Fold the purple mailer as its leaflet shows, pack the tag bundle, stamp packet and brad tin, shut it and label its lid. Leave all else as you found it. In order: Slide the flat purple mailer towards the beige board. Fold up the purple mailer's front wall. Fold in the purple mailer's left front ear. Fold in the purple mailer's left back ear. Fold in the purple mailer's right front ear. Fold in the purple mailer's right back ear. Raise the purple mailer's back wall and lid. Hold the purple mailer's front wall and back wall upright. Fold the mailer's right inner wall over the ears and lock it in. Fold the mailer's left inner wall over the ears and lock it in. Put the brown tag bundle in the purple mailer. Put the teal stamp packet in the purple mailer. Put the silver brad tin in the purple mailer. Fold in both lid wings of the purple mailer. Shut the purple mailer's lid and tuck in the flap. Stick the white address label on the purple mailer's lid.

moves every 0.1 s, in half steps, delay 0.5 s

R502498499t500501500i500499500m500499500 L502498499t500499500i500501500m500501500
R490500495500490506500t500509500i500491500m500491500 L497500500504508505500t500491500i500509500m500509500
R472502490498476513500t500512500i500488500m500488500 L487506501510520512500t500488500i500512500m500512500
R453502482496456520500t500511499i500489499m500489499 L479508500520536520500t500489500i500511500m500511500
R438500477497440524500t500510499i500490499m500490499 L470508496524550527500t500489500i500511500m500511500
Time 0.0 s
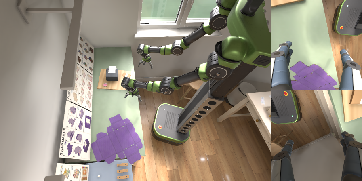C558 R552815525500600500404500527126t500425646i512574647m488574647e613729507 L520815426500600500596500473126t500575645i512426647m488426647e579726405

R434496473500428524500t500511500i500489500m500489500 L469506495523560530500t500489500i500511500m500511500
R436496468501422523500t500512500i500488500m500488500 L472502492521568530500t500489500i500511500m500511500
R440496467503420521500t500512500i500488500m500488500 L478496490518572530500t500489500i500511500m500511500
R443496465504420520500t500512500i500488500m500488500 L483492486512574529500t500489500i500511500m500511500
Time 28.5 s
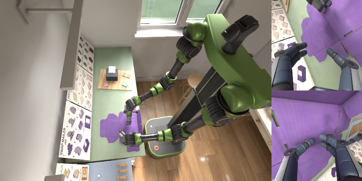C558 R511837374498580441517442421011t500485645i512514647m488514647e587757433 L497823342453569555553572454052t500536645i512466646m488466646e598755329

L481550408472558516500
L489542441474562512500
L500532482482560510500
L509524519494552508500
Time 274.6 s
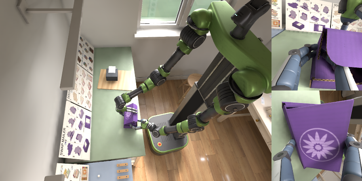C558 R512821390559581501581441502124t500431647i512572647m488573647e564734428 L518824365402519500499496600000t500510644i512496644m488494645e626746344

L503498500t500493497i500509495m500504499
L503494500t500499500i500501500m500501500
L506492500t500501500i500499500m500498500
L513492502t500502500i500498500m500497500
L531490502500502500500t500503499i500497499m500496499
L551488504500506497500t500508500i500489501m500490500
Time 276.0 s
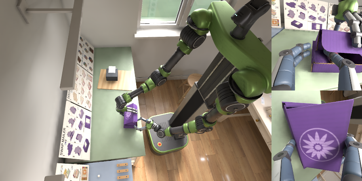C558 R512821390556583501583444502124t500431647i512572647m488572647e567736429 L531820366403523510509495599045t500532645i512470646m488469647e643746344

R507512502499500508500 L455532497
R506510500500500506500 L459530499
R507510502500498506500 L470524499
R510512502499498508500 L480520499
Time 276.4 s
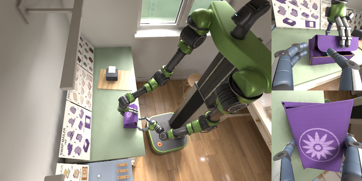C558 R513822390548588501588452502123t500432647i512572647m488572647e572738431 L534816366406527523521492597055t500538645i512466646m488466647e647746346

R513514502499498514500t500513503i500493502m500493502 L490516501
R513518502499500517500 L497514500t500497500
R510518502499500517500 L503512500t500497501
R510520502499500517500 L506510500
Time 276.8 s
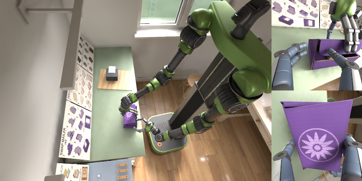C558 R513824390541591501591459502119t500431647i512568649m488568649e577741433 L527821365407528525524491597054t500537645i512466646m488466647e636747344

R510520502499498520500 L510512502
R511522504500498521500 L511510501
R510518502500498516500 L508508501t500498500
hold
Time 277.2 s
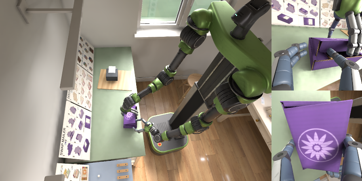C558 R514825390531595501595469502118t500432647i512568648m488568649e583743436 L527824365407528525524491597053t500536645i512466646m488466647e633747344

R505510503498498501500t500513503i500491502m500491502
R505510503
hold
hold
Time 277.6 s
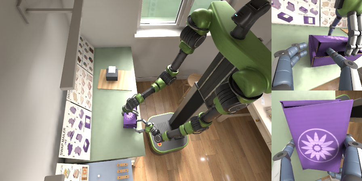C558 R515827390520598501598480502117t500433647i512568648m488568648e588744438 L529826365407528525524492597052t500535646i512466646m488466647e632747344

R505508503t500507502i500496501m500497501 Lt500499499
Rt500501500i500501500m500501500
R505504503t500499500i500502500m500502500
R505498503t500498501i500502501m500502501 L498496501
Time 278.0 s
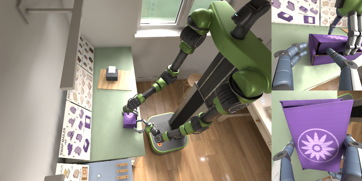C558 R515827390518598500598482502116t500433647i512566648m488566648e589744439 L529826365407528525524492597052t500535646i512466646m488466647e632747344

R506484500501502504500
R506468500499504511500
R500444500499504517500t500504501
R493428501500502521500t500504501 Lt500501501
R476428500500502521500t500503501
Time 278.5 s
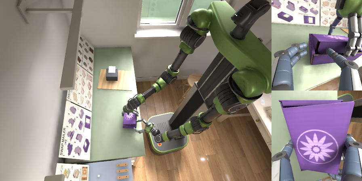C558 R515828390519598500598481502124t500428646i512569648m488569648e589745439 L529826365407528525524491597051t500534645i512466646m488466647e632747344

R466442500500500518500t500498499i500502499m500502499
R460472500500500516500t500496498i500503498m500503498 Lt500501500
R466498500t500495498i500504498m500504498
R479510500500500506500
